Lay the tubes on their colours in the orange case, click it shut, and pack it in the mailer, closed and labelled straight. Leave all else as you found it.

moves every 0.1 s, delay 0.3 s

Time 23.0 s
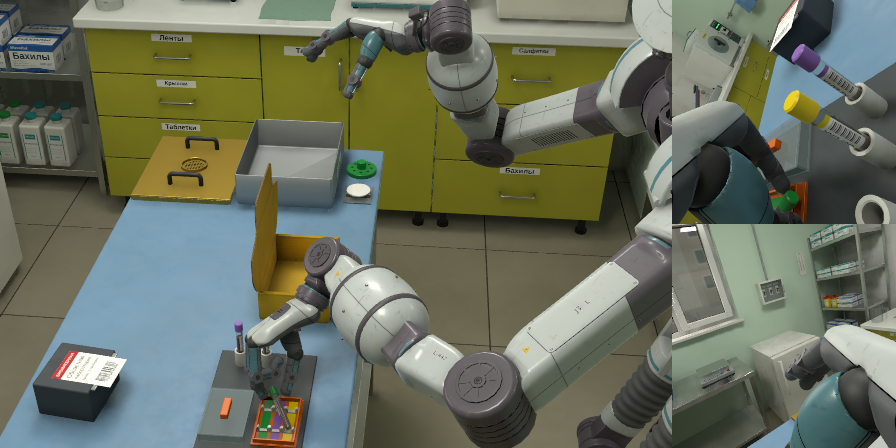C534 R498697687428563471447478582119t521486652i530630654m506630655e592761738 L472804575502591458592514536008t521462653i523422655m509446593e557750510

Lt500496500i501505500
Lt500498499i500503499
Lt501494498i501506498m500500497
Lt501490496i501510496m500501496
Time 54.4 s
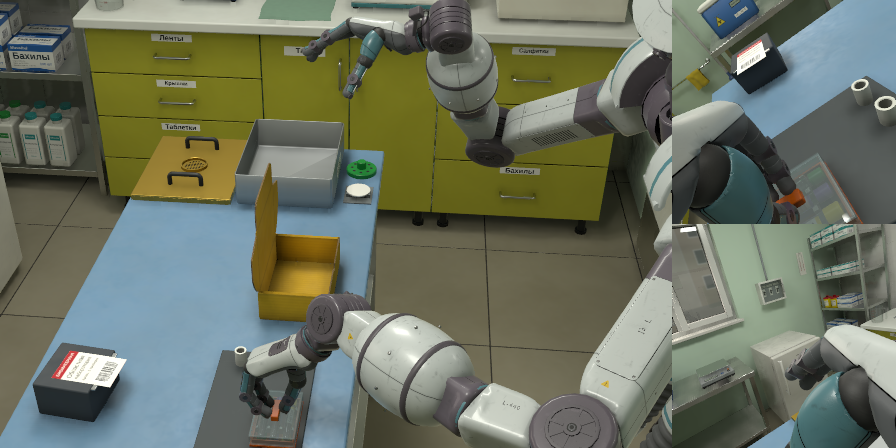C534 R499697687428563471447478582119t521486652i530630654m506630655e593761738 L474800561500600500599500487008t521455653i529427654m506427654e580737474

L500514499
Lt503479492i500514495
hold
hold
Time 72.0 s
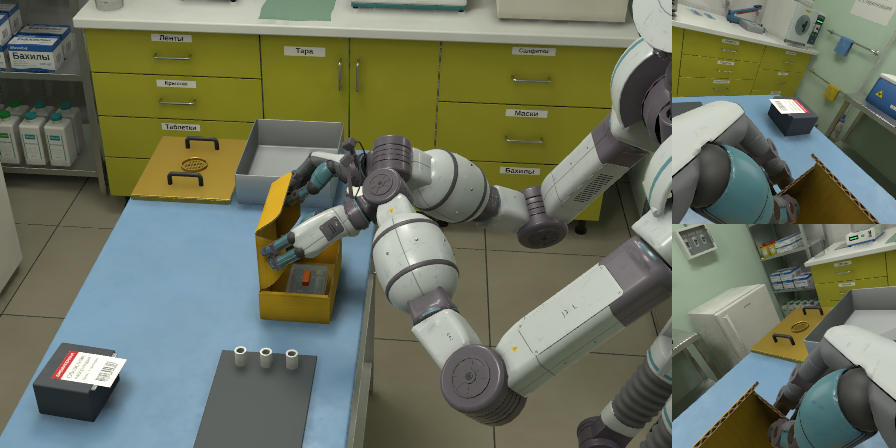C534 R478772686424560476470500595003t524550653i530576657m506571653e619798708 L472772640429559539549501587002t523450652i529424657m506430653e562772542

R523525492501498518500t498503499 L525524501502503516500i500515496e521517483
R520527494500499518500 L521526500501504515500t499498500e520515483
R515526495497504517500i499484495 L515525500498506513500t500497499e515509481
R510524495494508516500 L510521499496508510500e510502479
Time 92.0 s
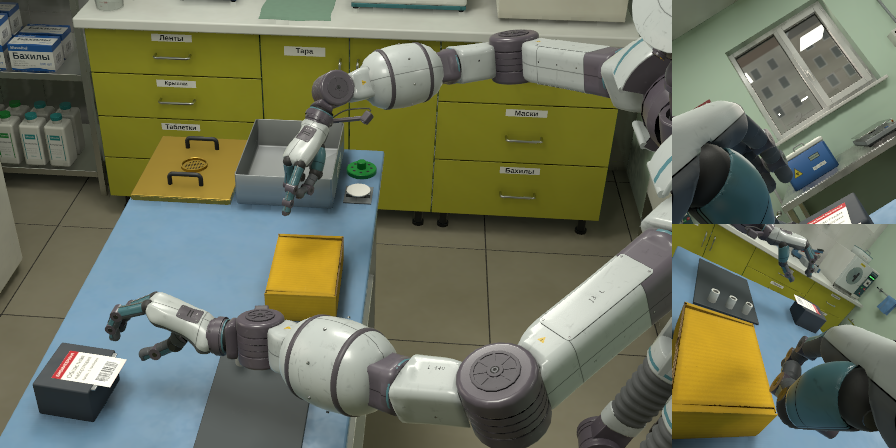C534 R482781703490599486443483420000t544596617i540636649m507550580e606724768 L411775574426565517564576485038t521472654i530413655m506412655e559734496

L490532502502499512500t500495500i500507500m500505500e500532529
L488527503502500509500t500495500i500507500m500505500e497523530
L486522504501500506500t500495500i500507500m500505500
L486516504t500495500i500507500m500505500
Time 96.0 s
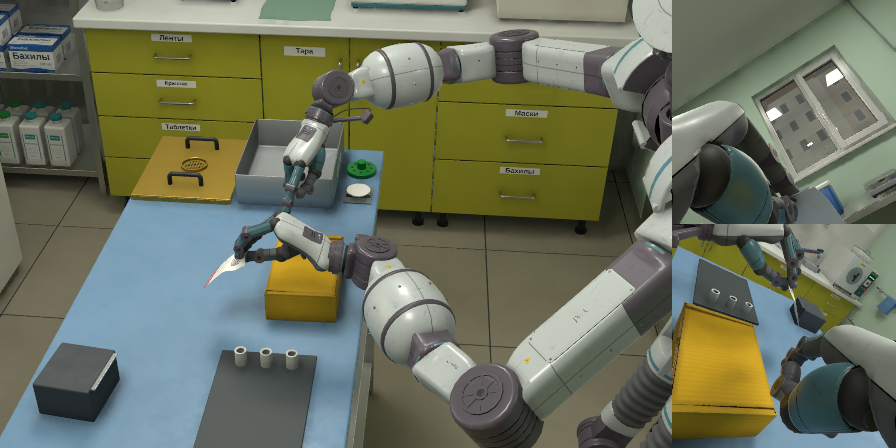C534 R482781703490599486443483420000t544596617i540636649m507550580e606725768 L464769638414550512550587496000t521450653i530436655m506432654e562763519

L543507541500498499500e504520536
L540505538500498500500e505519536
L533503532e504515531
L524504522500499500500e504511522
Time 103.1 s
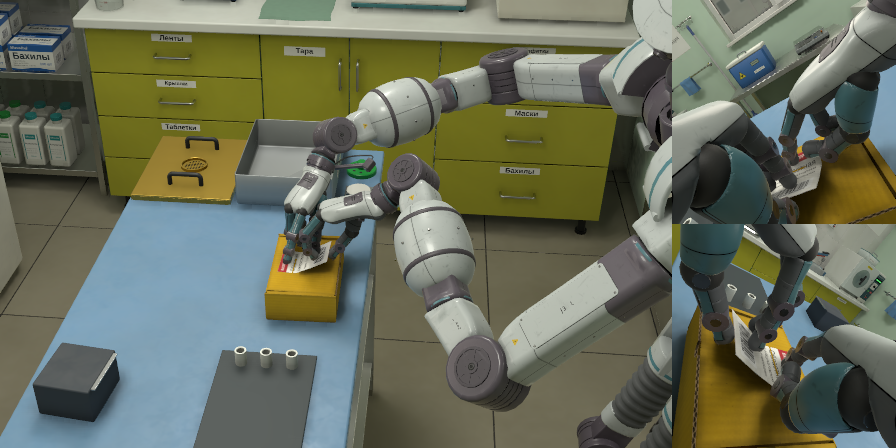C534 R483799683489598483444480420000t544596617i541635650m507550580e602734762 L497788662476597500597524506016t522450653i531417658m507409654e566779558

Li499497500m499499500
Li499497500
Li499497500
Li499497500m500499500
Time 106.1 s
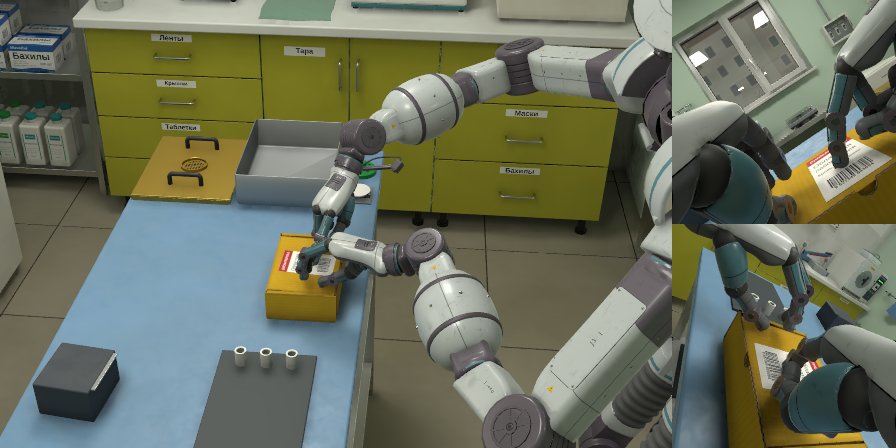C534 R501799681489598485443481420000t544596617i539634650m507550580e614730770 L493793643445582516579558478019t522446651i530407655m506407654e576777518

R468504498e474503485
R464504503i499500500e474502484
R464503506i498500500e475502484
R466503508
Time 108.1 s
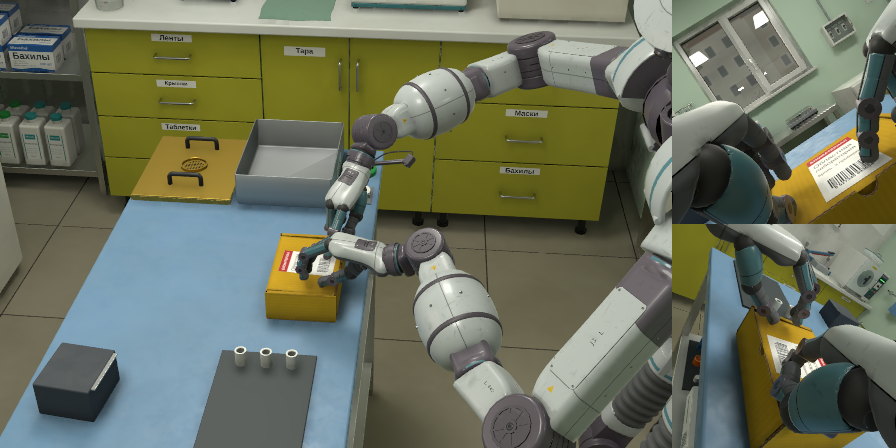C534 R505799687489598485443481420000t544596617i539637650m507550580e619729773 L493793643445582516579558478019t522446651i530407655m506407654e576777518

R505481503
R510470512 L499496500
R519468525i499502500 L501484498
R528472536i499504499 L508474493
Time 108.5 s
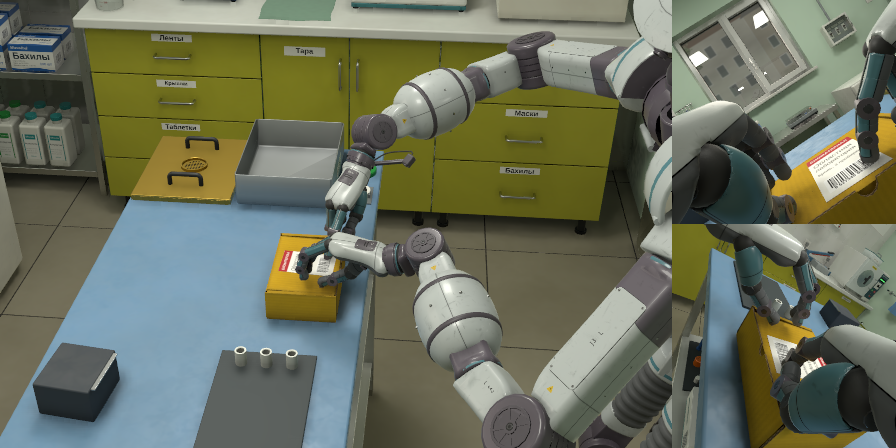C534 R506796688490598485443482420000t544596617i541632650m507550580e620728774 L493793643445582516579558478019t522446651i530407655m506407654e576777518

R532473540 L520471484e500490482
R529478536 L530475476e506490474
R522483527 L531477472e509491472
R513490516 L527480475e509493476
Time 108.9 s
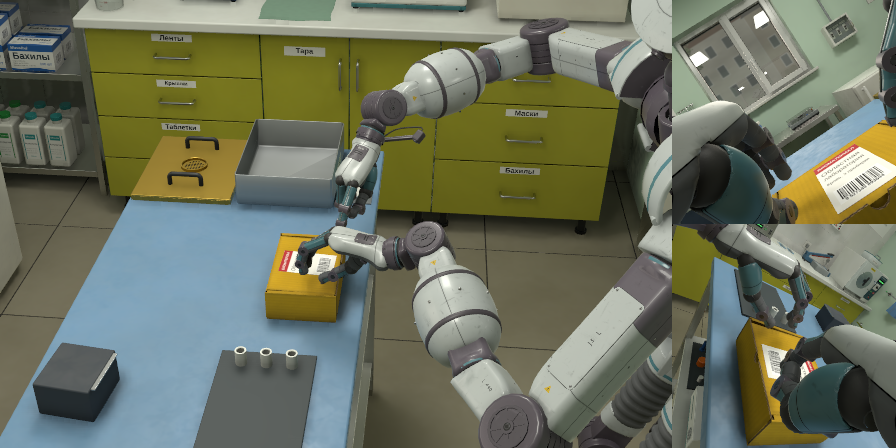C534 R515784701489598486443483419000t544596617i540635650m507550580e633718780 L497784641445582516579557478023t521450653i530407655m506407654e575775515

R506497508 L520486481e507494482
L512491489
hold
hold
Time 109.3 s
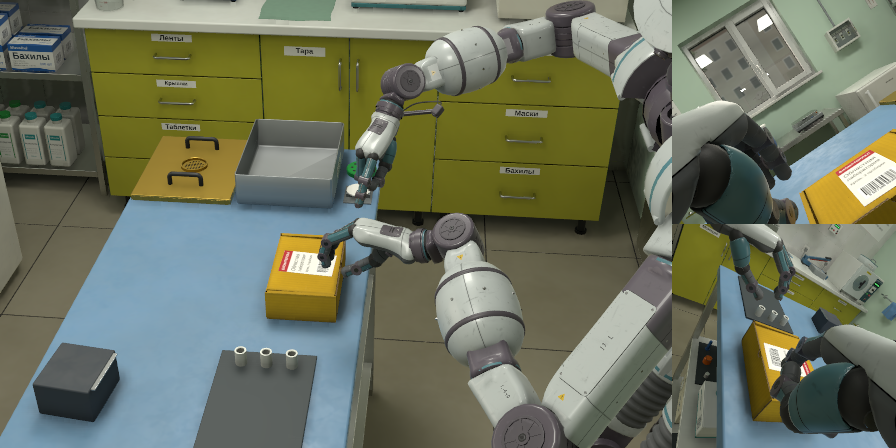C534 R522778708490598486443483419000t544596617i540636650m507550580e642713783 L508776630444582516579558479023t521451653i530407655m506407654e578772505

hold
hold
hold
L501501500
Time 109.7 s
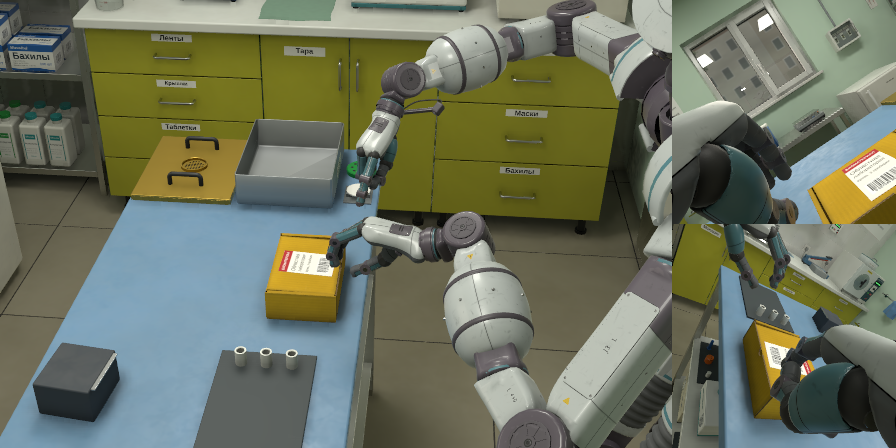C534 R522778709490599486443483419000t544596617i540636650m507550580e642713783 L509774629445582515579557478023t521451653i530407655m506407654e579771503

hold
L501501500
hold
hold
hold
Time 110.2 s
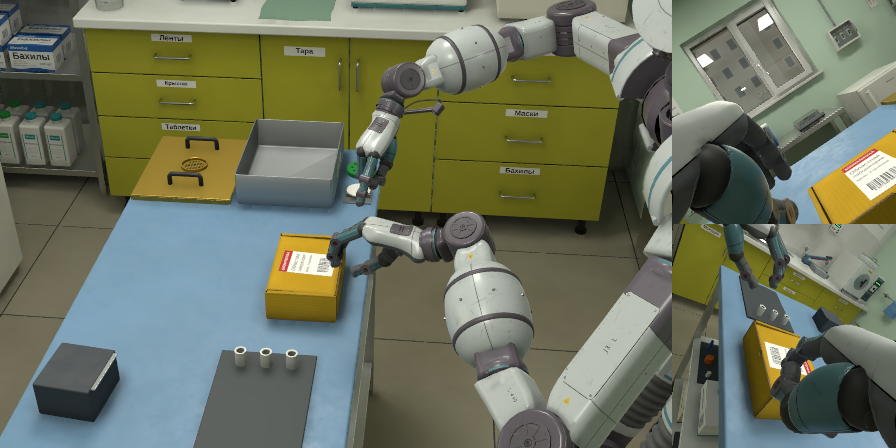C534 R522778709490599486443483419000t544596617i540636650m507550580e642713783 L509775629445582515579557478023t521451653i530407655m506407654e579771503

hold
hold
hold
hold
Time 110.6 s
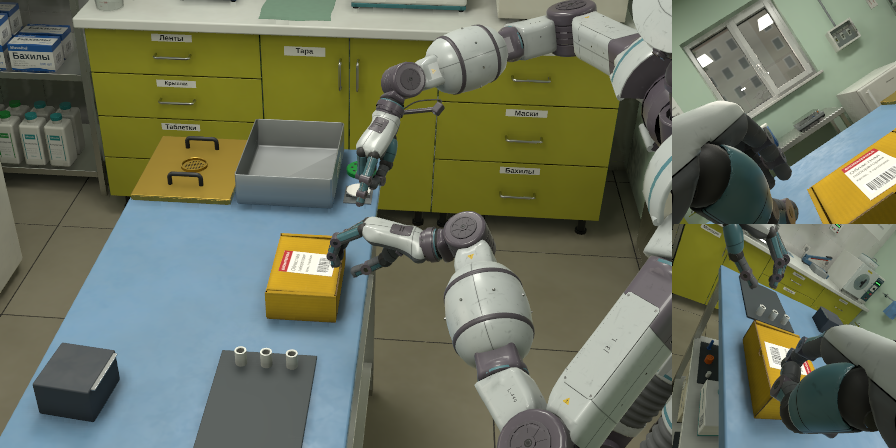C534 R522779709490599486443483419000t544596617i540636650m507550580e642713783 L509775629445582515579557478023t521451653i530407655m506407654e579771503

hold
hold
hold
hold
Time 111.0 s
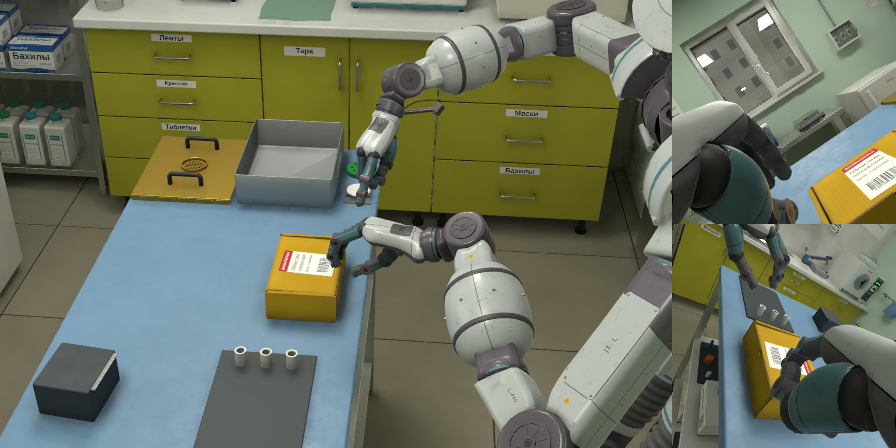C534 R522779709490599486443483419000t544596617i540636650m507550580e642713783 L509775629445582515579557478023t521451653i530407655m506407654e579771503

done
